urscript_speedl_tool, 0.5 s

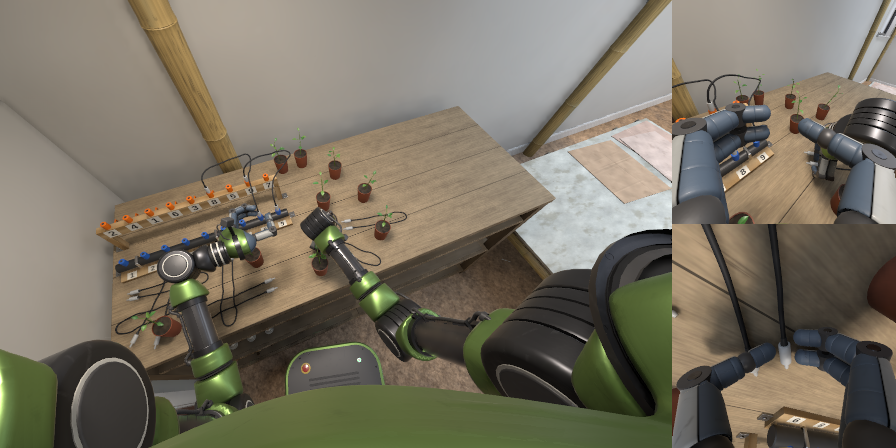R -50 847 426, -14 99 -2, -45 -8 -89, 17, tips 0 -17 128, 12 18 131, -12 18 131. L -200 584 387, 37 17 91, 93 0 -38, 27, tips 0 23 130, 12 -21 130, -12 -21 131. Base. Camera 1708, 0 86 51, 100 0 0

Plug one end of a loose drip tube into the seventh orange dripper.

speedl(in_tool([0.000, 0.000, 0.011, 0.00, 0.00, 0.00]), a=5) # right
rq_move(203) # right
set_thumb([0.000, -0.008, 0.004]) # right
set_index([0.000, 0.000, 0.000]) # right
set_middle([0.000, 0.000, 0.000]) # right
speedl(in_tool([0.001, 0.001, -0.001, 0.00, 0.00, 0.00]), a=5) # left
rq_move(199) # left
set_thumb([0.000, 0.000, 0.000]) # left
set_index([0.000, 0.000, 0.000]) # left
set_middle([0.000, 0.000, 0.000]) # left
set_base([0.000, 0.000, 0.000])
